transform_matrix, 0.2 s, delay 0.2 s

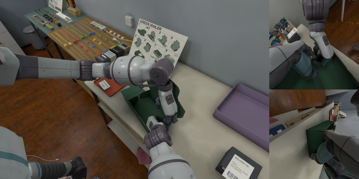R 614 -125 31, 78 -5 -63, -11 97 -22, 3, tips 22 44 152, 30 72 153, 7 64 154. L 614 -95 103, 7 27 -96, 9 96 28, 53, tips 21 -21 153, 30 -95 155, 5 -95 155. Base. Camera 295 -381 778, 33 57 -75, 81 -58 -7
right matrix: -0.618 -0.113 0.778 0.614 -0.244 0.968 -0.052 -0.125 -0.747 -0.222 -0.626 0.031; gripper: 0.003; thumb: 0.022 0.044 0.152; index: 0.030 0.072 0.153; middle: 0.007 0.064 0.154
left matrix: -0.994 0.093 0.066 0.614 0.107 0.956 0.274 -0.095 -0.037 0.279 -0.960 0.103; gripper: 0.053; thumb: 0.021 -0.021 0.153; index: 0.030 -0.095 0.155; middle: 0.005 -0.095 0.155
base: 0.000 0.000 0.000

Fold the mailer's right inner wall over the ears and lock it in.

right matrix: -0.620 -0.115 0.776 0.614 -0.262 0.963 -0.066 -0.125 -0.740 -0.244 -0.627 0.029; gripper: 0.004; index: 0.030 0.073 0.153; middle: 0.006 0.064 0.154
left matrix: -0.994 0.091 0.066 0.614 0.106 0.956 0.273 -0.092 -0.038 0.279 -0.960 0.082; thumb: 0.021 -0.022 0.153; index: 0.029 -0.094 0.155
